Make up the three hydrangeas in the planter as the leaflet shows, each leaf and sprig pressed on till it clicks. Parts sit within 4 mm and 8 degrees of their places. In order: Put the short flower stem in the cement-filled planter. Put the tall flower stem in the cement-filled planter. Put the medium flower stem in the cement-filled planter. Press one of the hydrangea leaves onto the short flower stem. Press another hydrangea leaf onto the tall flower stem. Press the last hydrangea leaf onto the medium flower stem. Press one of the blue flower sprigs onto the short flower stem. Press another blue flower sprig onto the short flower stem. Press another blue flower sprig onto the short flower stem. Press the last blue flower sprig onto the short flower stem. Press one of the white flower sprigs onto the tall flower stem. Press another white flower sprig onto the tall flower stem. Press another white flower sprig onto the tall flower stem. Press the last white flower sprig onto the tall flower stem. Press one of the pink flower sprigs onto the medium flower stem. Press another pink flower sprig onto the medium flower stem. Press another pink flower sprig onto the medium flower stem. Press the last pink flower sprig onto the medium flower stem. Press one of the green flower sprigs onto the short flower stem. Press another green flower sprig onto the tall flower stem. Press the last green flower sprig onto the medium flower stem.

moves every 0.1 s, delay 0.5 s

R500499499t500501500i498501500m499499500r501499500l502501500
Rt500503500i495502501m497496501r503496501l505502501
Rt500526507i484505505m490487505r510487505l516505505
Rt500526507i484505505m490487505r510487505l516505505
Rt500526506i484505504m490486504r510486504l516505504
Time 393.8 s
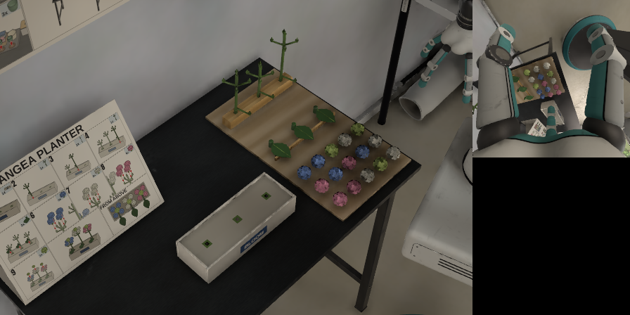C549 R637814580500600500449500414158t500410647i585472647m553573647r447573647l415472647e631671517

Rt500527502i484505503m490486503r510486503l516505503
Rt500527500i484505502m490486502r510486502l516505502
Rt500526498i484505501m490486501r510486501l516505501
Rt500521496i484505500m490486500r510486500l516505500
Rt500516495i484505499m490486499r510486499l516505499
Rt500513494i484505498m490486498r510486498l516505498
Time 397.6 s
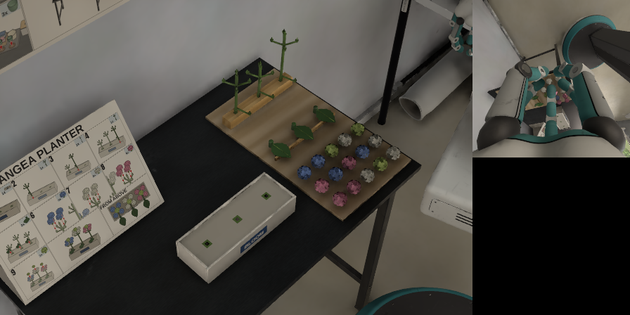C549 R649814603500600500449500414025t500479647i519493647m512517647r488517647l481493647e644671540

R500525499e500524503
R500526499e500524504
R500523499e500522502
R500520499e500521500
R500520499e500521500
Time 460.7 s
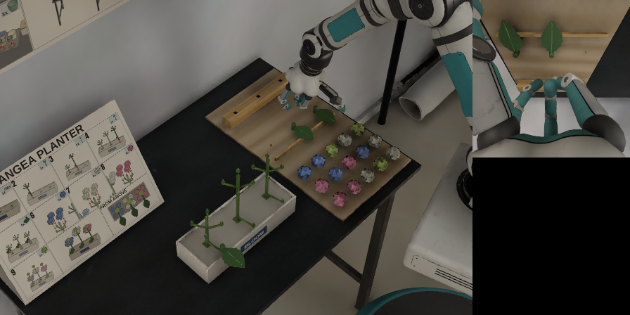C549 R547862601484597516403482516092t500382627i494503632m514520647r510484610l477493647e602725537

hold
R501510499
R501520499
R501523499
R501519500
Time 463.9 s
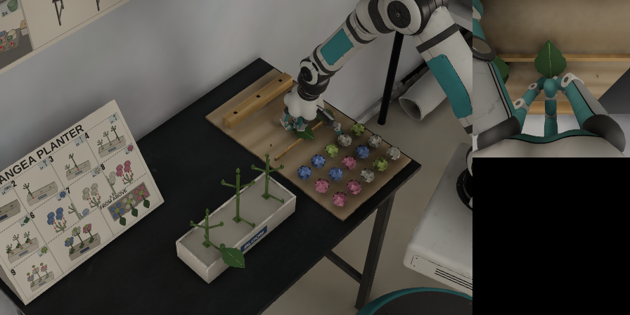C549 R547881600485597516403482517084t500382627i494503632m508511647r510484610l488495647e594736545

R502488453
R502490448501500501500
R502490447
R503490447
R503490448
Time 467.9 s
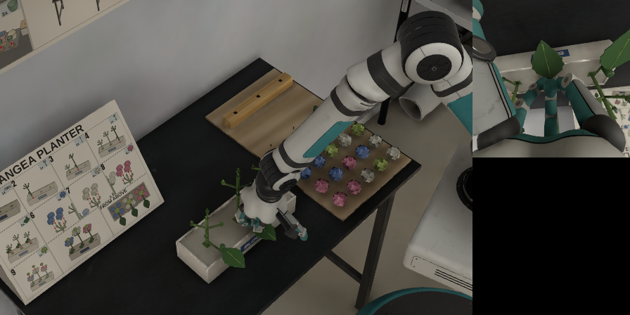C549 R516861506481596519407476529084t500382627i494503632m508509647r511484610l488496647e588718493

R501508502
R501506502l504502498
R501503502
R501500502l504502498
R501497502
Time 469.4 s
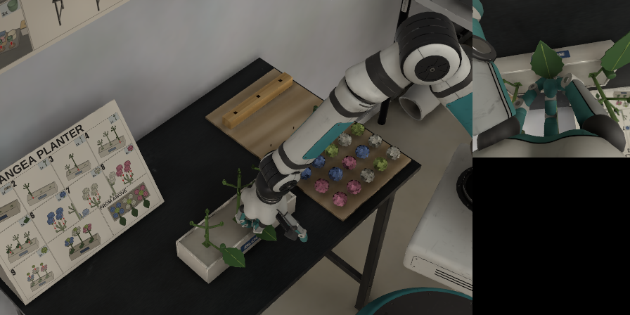C549 R516862506481596519408476530084t500382627i493503632m509510647r510484609l487496647e588719493

Rm501503500l497499500
Rm501503500l497499500
Rm501503500
Rm501503500l497499500
Rm501503500l497499500
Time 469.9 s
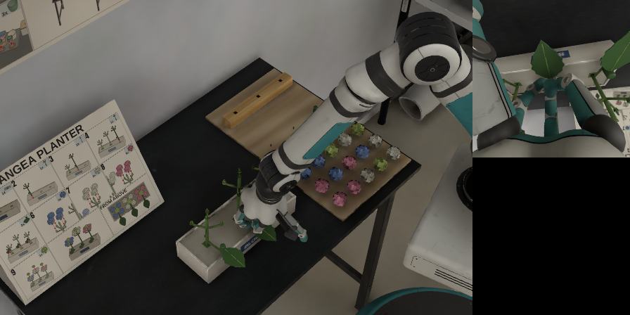C549 R516862506481596519408476530087t500382627i493503632m511513647r510484610l483495647e588719493

Rm502502500
Rm502503500
R502497500
R504488497
R509476494
R517466490
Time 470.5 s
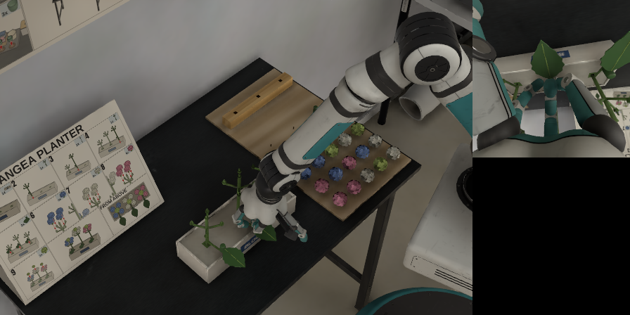C549 R516862506481596519408476530090t500382627i493503632m512518647r510484610l478493647e588719493

R526462490
R537471498500499500500
R546484510500498499500
R551493518500498499500
R551495521500498499500
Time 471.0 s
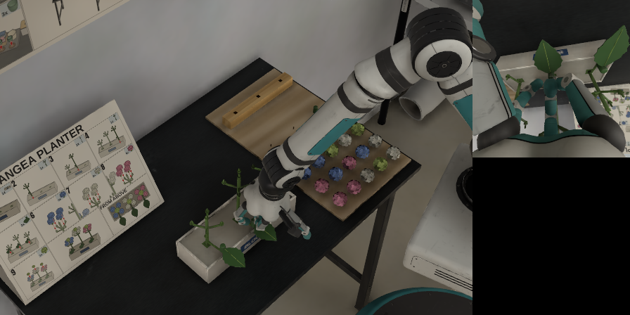C549 R518855504481596519408476530092t500382627i494503632m514520647r511484610l477493647e592716492

R548495528500498499500
R541495536500498499500
R531496545500498498500
R521497550500498498500
R511497554500498499500
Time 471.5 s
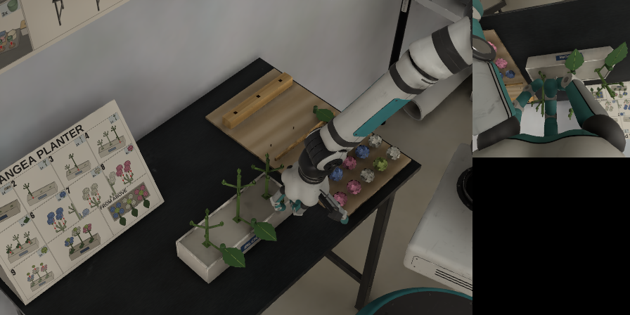C549 R540844506481596519407476528092t500382627i494503632m514520647r511484610l477493647e614706492

R505496556501498499500
R503496557501498499500
R502497557501498499500
R502497558
R502496558501499499500
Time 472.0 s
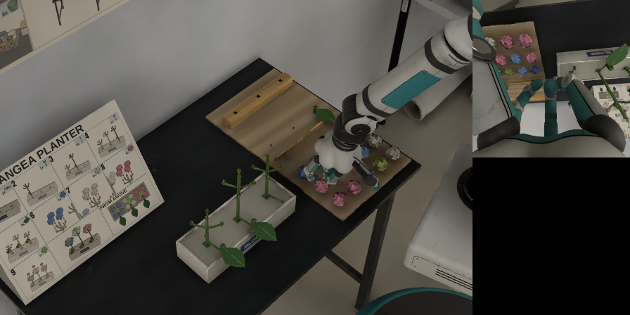C549 R557843528482597517405478524092t500382627i494503632m514520647r511484610l477493647e629703495

R502496557501498499500
R502497557501498499500
R503497557501498499500
R503497556500498499500
R503497556501498499500
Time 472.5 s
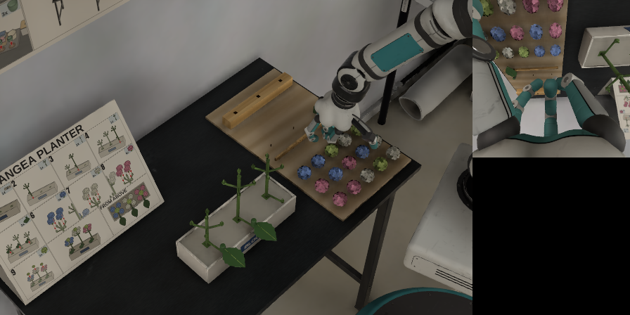C549 R559841558482597516404479520092t500382627i494503632m514520647r511484610l477493647e624704503

R503499555501498499500
R503505553501498499500
R503513548501498499500
R502522538
R501527526
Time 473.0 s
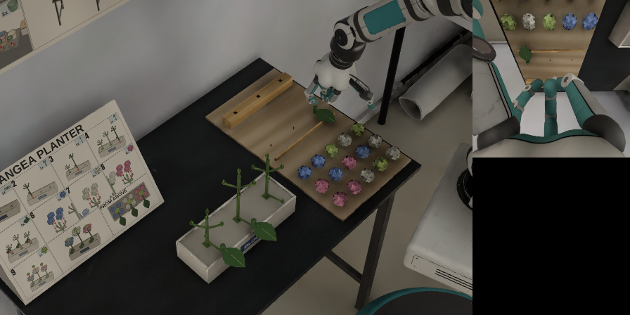C549 R561839591483597516403481516092t500382627i494503632m514520647r511484610l477493647e617710521

R501531516
R501533509
R501535504
R501535501
R501532500
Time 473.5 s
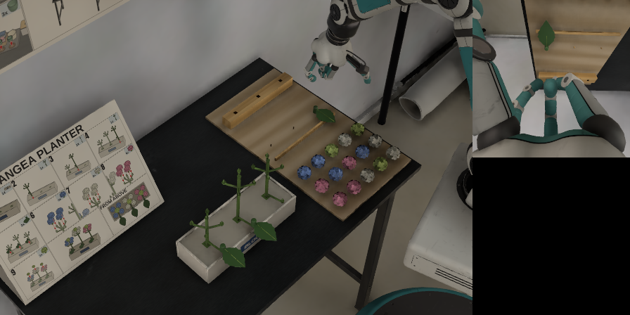C549 R563848614484598515402482513092t500382627i494503632m514520647r511484610l477493647e612720538

R501527499
R501515499
R501505499
hold
hold
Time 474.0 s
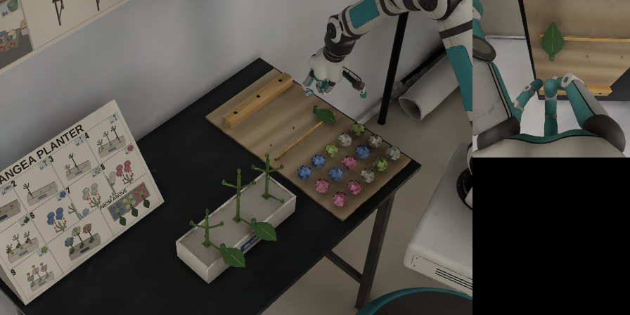C549 R563865616484598516402482513092t500382627i494503632m514520647r511484610l477493647e608728546

R500509498500502500500
R499519498499503500500
R500523498
R500519499
R501511499
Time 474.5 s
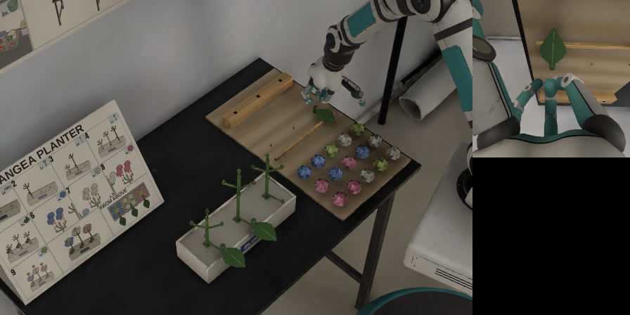C549 R563871616484597516403482513092t500382627i494503632m514520647r511484610l477493647e606732549

hold
hold
hold
Rm498497500l503501500
hold
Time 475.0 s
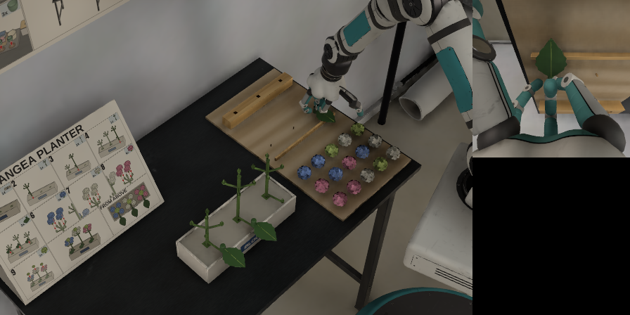C549 R563881616485598515403482516092t500382627i494503632m514520647r511484610l477493647e604738553

hold
Rm498497500l503501500
Rl503501500
Rm498497500
Rl503501500
Rm498498500l503501500
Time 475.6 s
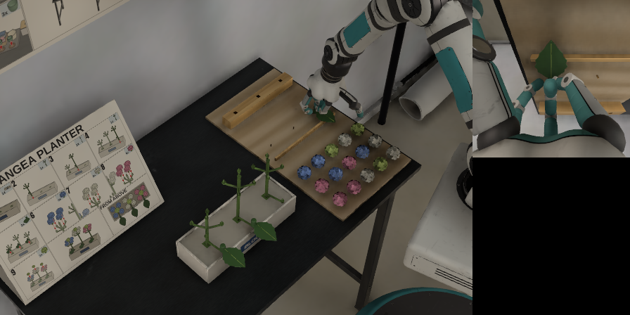C549 R563881616485598516403482516090t500382627i494503632m513518647r511484610l479493647e603738553

Rm498498500l503501500
Rm498497500l503501500
Rl503501500
Rm499497500l503501500
Rm498497500l503501499
hold
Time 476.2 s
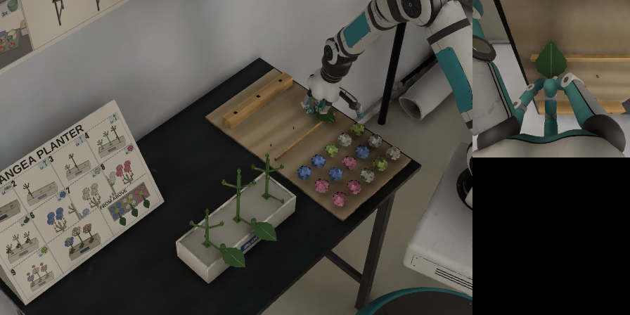C549 R563881616485598516403482516087t500382627i494503632m510515647r511484610l483495647e603738553

Rl503501499
Rm497497498l504501498
Rm496496497l505502497
R500498500m496495497l506502497
R500489499
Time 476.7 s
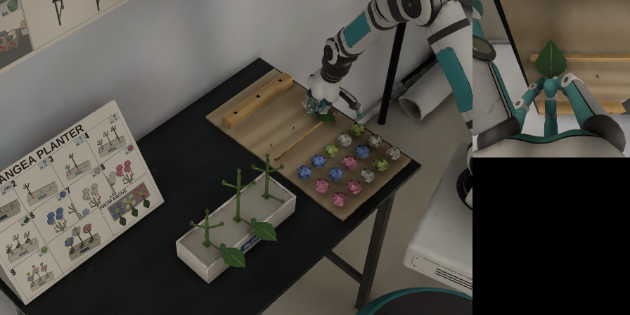C549 R563881616485598516403482516085t500382627i494503632m508511647r511484610l487496647e603738553

R500477497m496496497
R499474486
R497478473501500501500
R495483460
R493486451
R493488446
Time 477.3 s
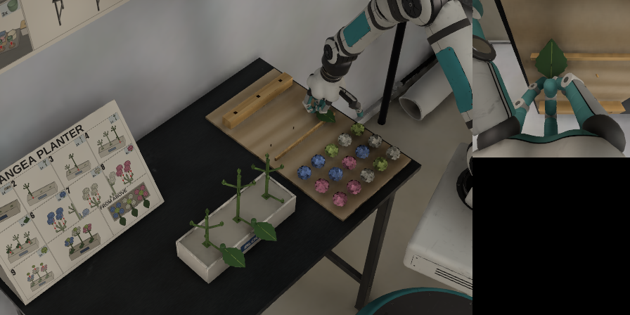C549 R563878616485598515403482516084t500382627i494503632m508510647r511484610l488495647e604735551

R493488446500500501500
R493487446
R493487446500500501500
R493488446
R493488446500500501500
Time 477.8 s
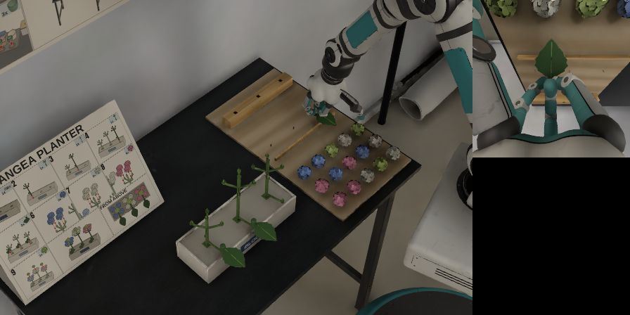C549 R559868597484597517403481516084t500382627i494503632m508509647r511484610l488495647e605723537

R493488446
R493487446500500501500
R492487447
R492488447500500501500
R492490451
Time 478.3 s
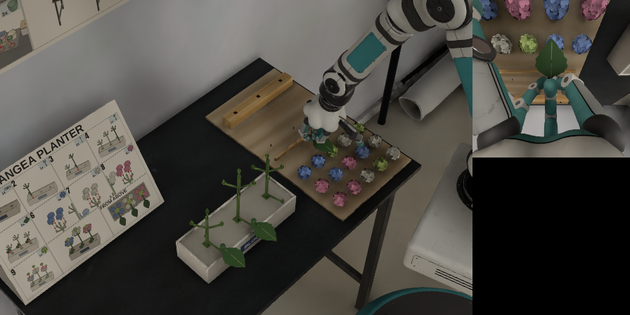C549 R555862571483597518403480516084t500382627i494503632m508509647r511484610l488495647e606715523

R491492458500500500500
R486496475
R482500492
R487501501
R495500502
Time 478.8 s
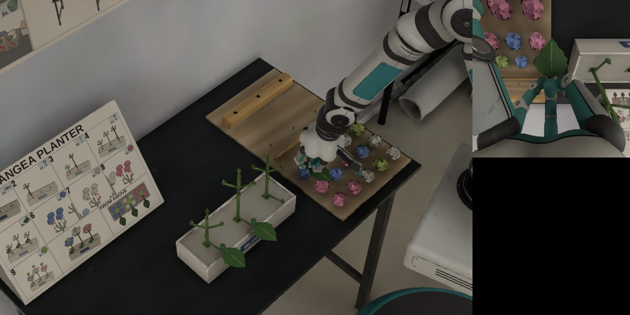C549 R550855540481596519404478516084t500382627i494503632m508509647r511484610l488495647e611708504

R500499501500499501500
hold
hold
hold
hold
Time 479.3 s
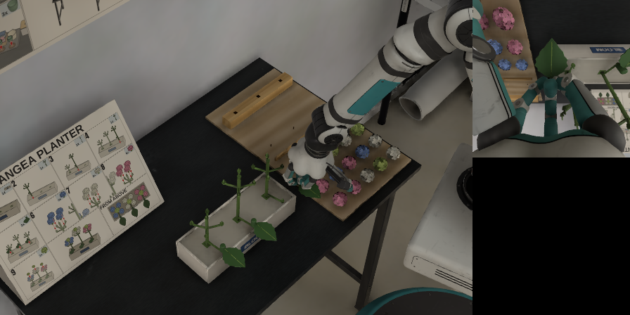C549 R543854531482596519404479516084t500382627i494503632m508509647r511484610l488495647e608709502

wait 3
R498503494
R495505488
R491506486501500499500
R489505487
R487505489500499499500
R487503492
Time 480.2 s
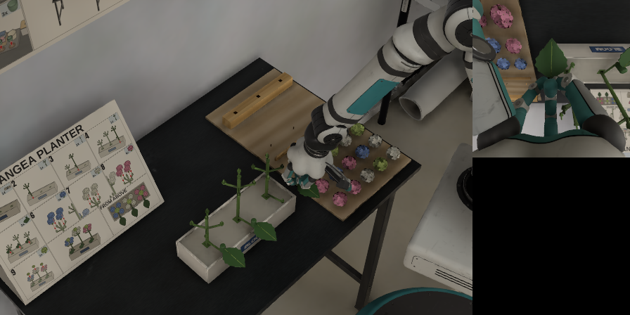C549 R542854531481596519404478515084t500382627i494503632m508509647r511484610l488495647e608709502

R491504495
R495505497
R499506499
R501506500
hold
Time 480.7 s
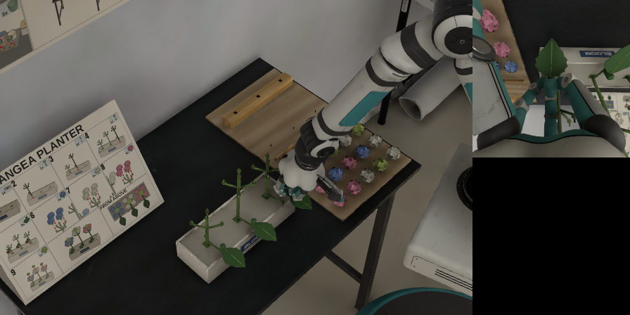C549 R537857525482596520403479514084t500382627i494503632m508509647r511484610l488495647e602711500

hold
R501499501
hold
R501500501
R501504500
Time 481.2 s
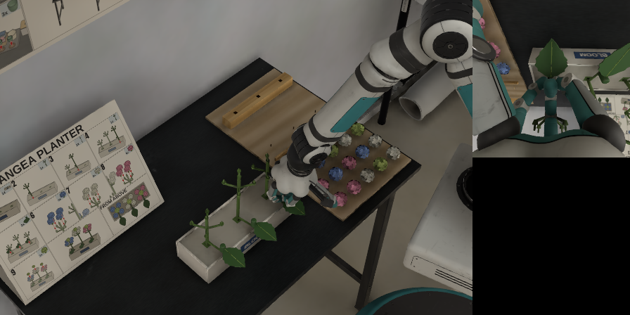C549 R534860523482596520403479514084t500382627i494503632m508509647r511484610l488495647e597713500

R501508500
R501509500
R502510501m498498498l503502498
Rl504502498
Rm498498499
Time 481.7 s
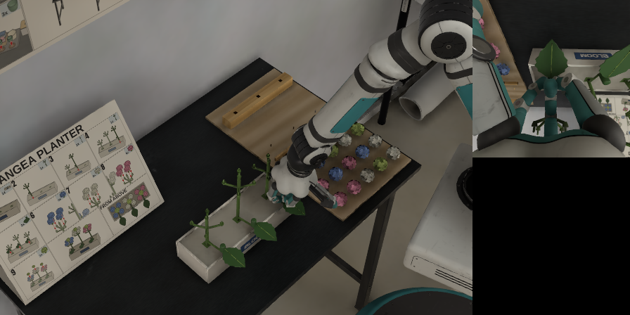C549 R534861523482596520403479514084t500382627i494503632m508509647r511484610l488495647e596714500

R500505502
R500503502
R500500501i500500501l504502499
R501497501
R501497501
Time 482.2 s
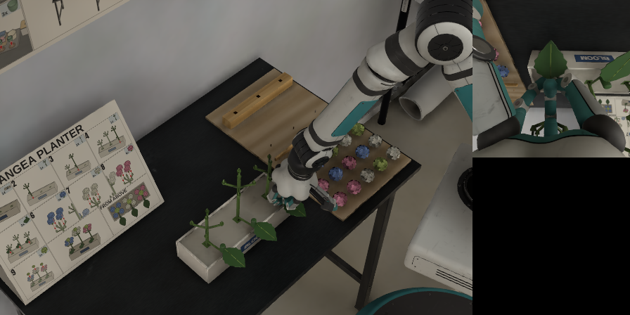C549 R534863523482596520403479514083t500382627i492503630m507509645r510484609l487495647e595714500

hold
hold
Rm502502500l497499500
hold
Rm502502500
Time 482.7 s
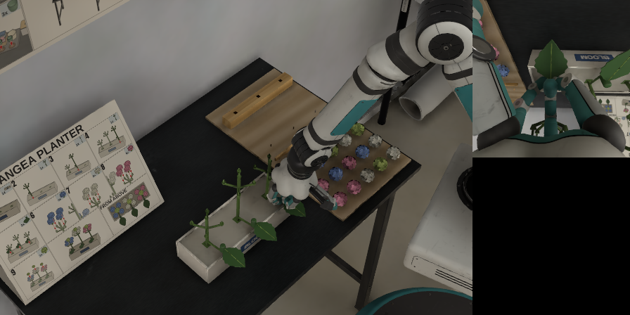C549 R534862523482596520403479514084t500382627i493503631m508510646r511484609l487494648e596714500

Rm501503500l497499500
Rm501503500l497500500
Rm501503500l497500500
Rl497500500
Rm502502500l497500500
Rm502502500l497500500
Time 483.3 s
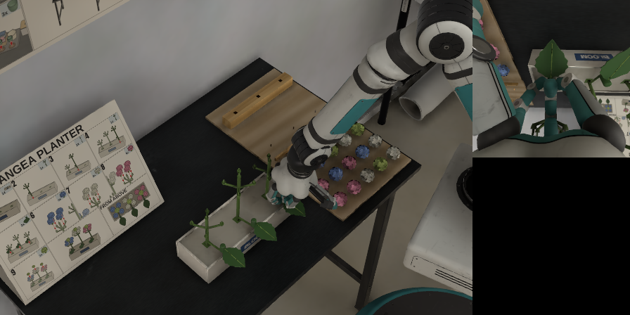C549 R534862523482596520403479514086t500382627i493503632m510511646r511484609l485494648e596714500

Rm502502500l497500500
Rm501503500l497499500
Rm501503500l497499500
R501497500m504506500l494498499
R503487499m505506500l494498499
R505475497m505506500l494498499
R507462495
R508452494
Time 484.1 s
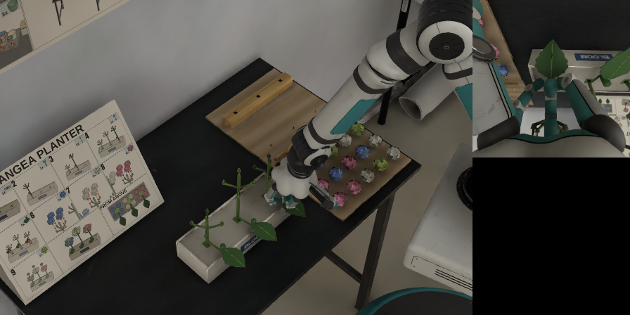C549 R534862523482596520403479514090t500382627i493503632m512517646r511484609l479493647e596714500

R508447493
R510448493
R515457495
R520469497500502499500
R519485499499506499500
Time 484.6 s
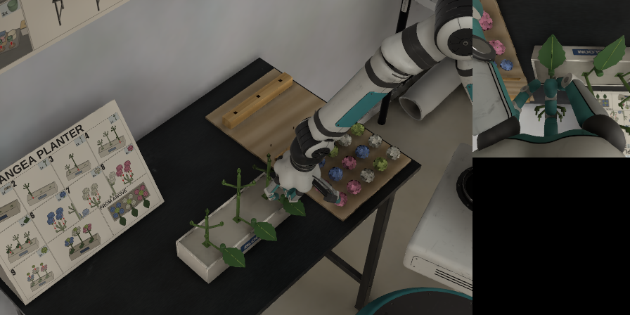C549 R535852522482596520403479514095t500382627i494503632m517523646r511484609l472491646e605709498

R518499501497511499500
R521513503496515499500
R527522504495517499500
R530531506495518499500
R531536508495518499500
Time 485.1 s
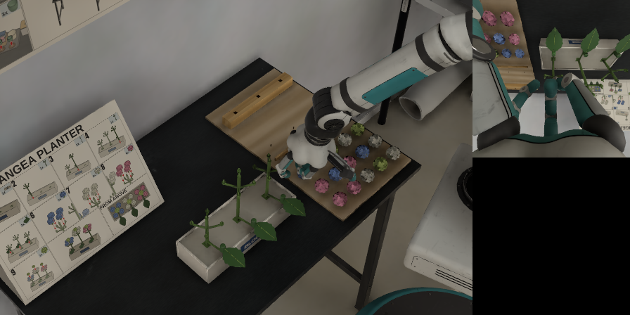C549 R543828519482596520403479516096t500382627i494503632m518524646r511484609l471491646e632703493

R526537512495518499500
R519534516495518499500
R511531521495519498500
R503529526496518499500
R495526532496518499500
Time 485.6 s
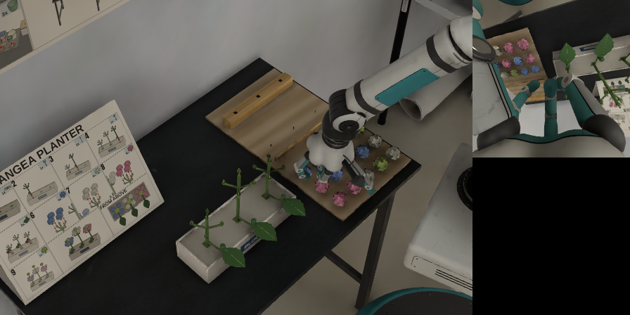C549 R554836520489598517411482541096t500382627i494503632m518524646r511484609l471491646e631703493

R488523537496518499500
R482520541495518499500
R478519543495518499500
R478517541496518499500
R480516536497516500500
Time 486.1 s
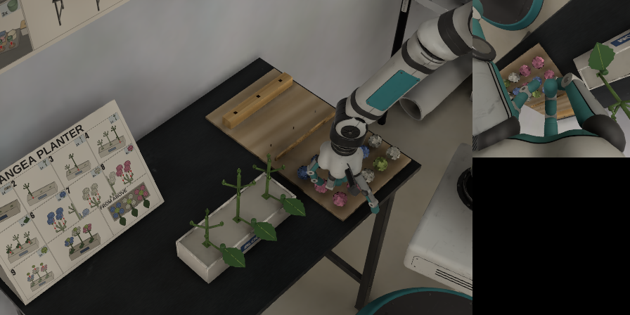C549 R563855529495599510430489570096t500382627i494503632m518524646r511484609l471491646e616706501

R487515524498510500500
R494514513499504500500
R498508504
R500502501501500501500
hold
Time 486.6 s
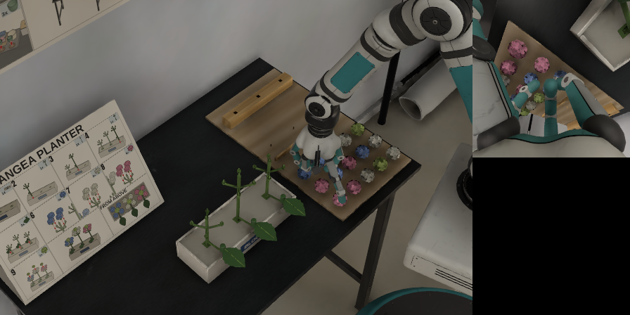C549 R553866550500600502457499590096t500382627i494503632m518524646r511484609l471491646e598717519

hold
hold
hold
hold
R500499499
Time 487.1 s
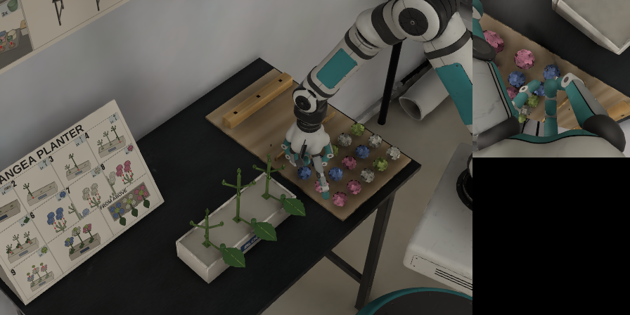C549 R549872557500600500466500594096t500382627i494503632m518524646r511484609l471491646e593723525

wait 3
Rt500505505i494501493r502499493
Rt500520515
Rt500521515r501499493
Rt500525513i496500495r500500496
Rt500529511
Rt500530509
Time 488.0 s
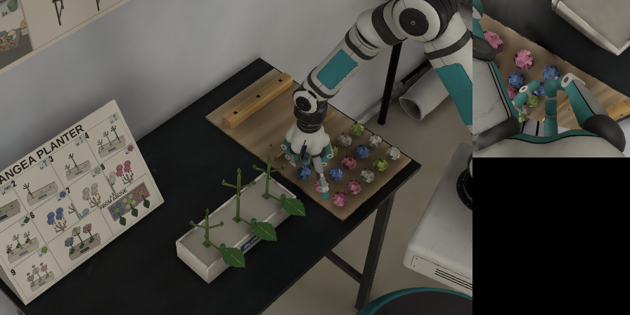C549 R549872557500600500466500594096t500382628i494503632m518524646r511484609l471491646e593723525

Rt500530505
Rt500530502i498501498
Rt500530499
Rt500529496
Rt500526495
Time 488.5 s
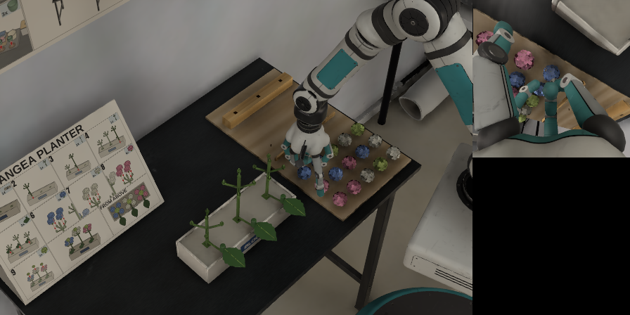C549 R549872557500600500466500594077t500411646i490503627m518524646r512483600l471491646e593723525

hold
R501501500
R501508500
R501515499
R501518499
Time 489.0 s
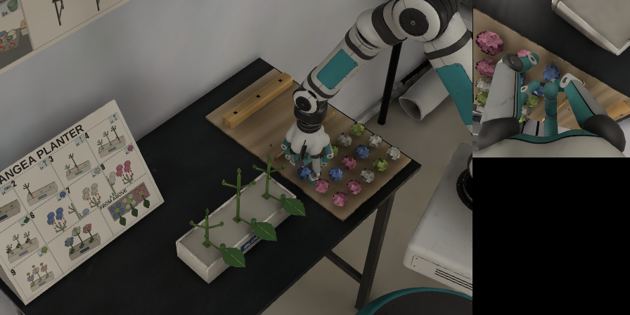C549 R549872557500600500466500594043t500463650i489503627m518524646r512483600l471491646e593723525

R502516499
R502508500
R501502500
hold
hold
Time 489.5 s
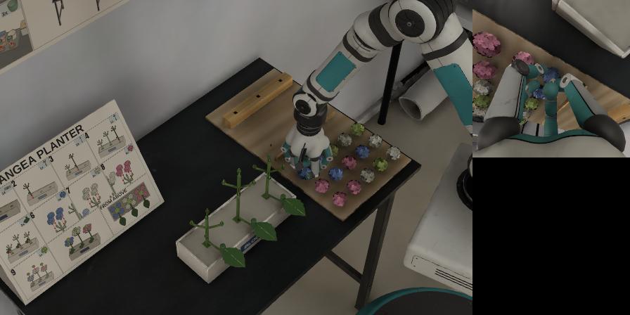C549 R549875556500600500466500594035t500475647i489503627m518524646r512483600l471491646e591725526

Rm498498500l503501500
hold
hold
Rm498498500l503501500
Rl503501500
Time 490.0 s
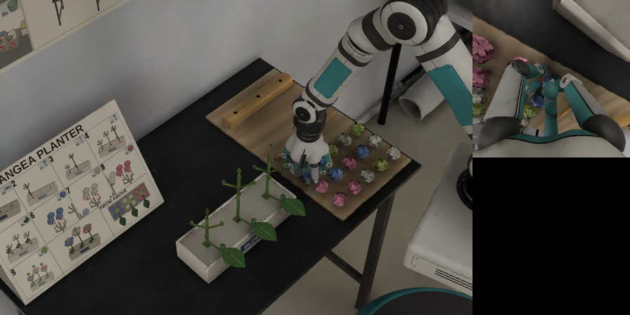C549 R549880556500600500466500594035t500475647i489504626m518524646r512483600l471491646e589728528

Rm498498500
Rl503501500
Rm498497500
Rl503501500
Rm497496499l504501500
Rm496496498l504502499
hold
R501498500
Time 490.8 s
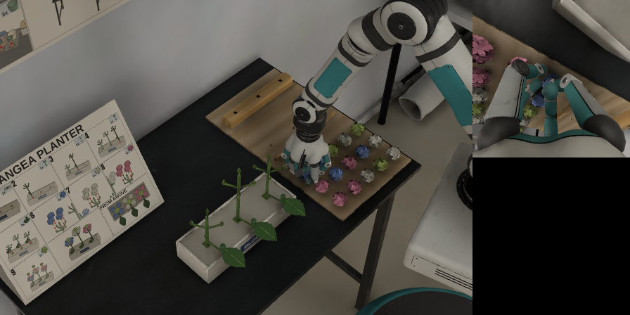C549 R549880556500600500466500594033t500475647i489504626m517523647r512483600l475492647e589728528

R501488500
R501476500
R501461500
R501451500
R500447500
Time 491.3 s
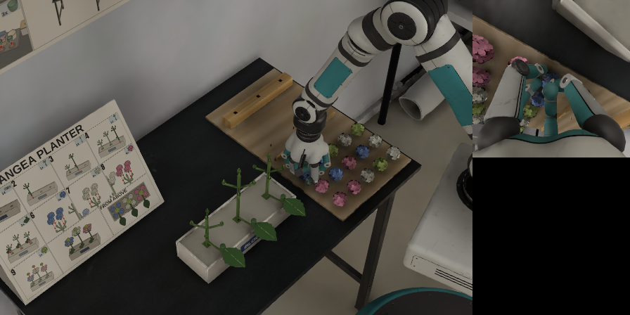C549 R549880556500600500466500594033t500475647i489504626m517522647r512483600l475491648e589728528

R499447499
R495448496
R490449491
R482455484500498499500
R475461478500496499500
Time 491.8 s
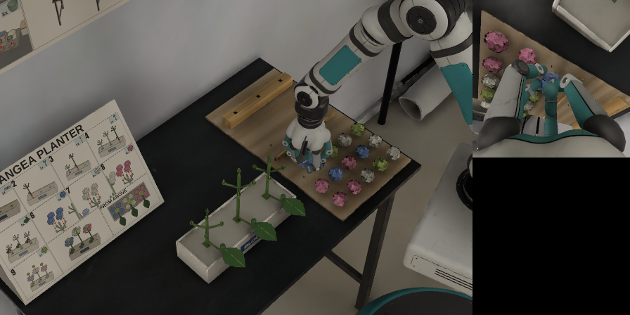C549 R549865556500600500466500594033t500475647i489504626m517522647r512483600l475491648e598719522

R469470473499494500500
R465478469499492500500
R463484467499492500500
R462487466500493500500
R462488466500493500500
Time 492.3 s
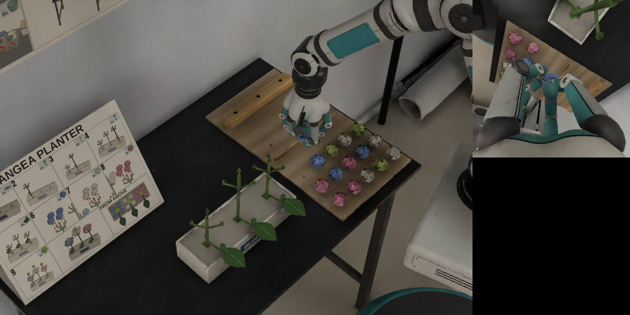C549 R545838552500600500465500594033t500476647i489504626m517522647r512483600l475491648e610709510

R462488466499493501500
R463487467499493501500
R463488467499493501500
R462489466500492500500
R462492466500492500500
